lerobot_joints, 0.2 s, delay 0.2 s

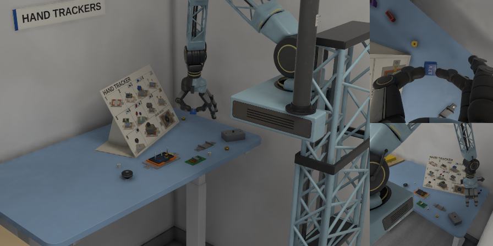R joints 4 53 -16 107 29 15 107, 687 -219 924, 11 -13 -99, -85 -53 -2, 22, tips 0 -26 158, 30 96 176, 0 19 160, -30 94 176. Torso joints 693. Base. Camera -758 1565 1791, 60 -71 -38, -77 -64 0
{"j1.pos": 4.4, "j2.pos": 52.8, "j3.pos": -16.0, "j4.pos": 107.3, "j5.pos": 28.7, "j6.pos": 14.9, "j7.pos": 107.2, "grip.pos": 14, "thumb_x.pos": 0.0, "thumb_y.pos": -25.9, "thumb_z.pos": 158.2, "index_x.pos": 30.3, "index_y.pos": 96.0, "index_z.pos": 175.6, "middle_x.pos": 0.0, "middle_y.pos": 19.4, "middle_z.pos": 160.3, "ring_x.pos": -30.3, "ring_y.pos": 94.3, "ring_z.pos": 176.2, "t1.pos": 693.0, "forward.pos": 0.0, "left.pos": 0.0, "turn_left.pos": 0.0}

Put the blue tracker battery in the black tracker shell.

{"j1.pos": 0.6, "j2.pos": 46.6, "j3.pos": -7.4, "j4.pos": 123.7, "j5.pos": 37.3, "j6.pos": -11.4, "j7.pos": 113.4, "grip.pos": 5, "thumb_x.pos": 0.0, "thumb_y.pos": -19.9, "thumb_z.pos": 155.2, "index_x.pos": 30.3, "index_y.pos": 94.0, "index_z.pos": 176.6, "middle_x.pos": 0.0, "middle_y.pos": 10.4, "middle_z.pos": 156.1, "ring_x.pos": -30.3, "ring_y.pos": 94.1, "ring_z.pos": 176.2, "t1.pos": 693.0, "forward.pos": 0.0, "left.pos": 0.0, "turn_left.pos": 0.0}
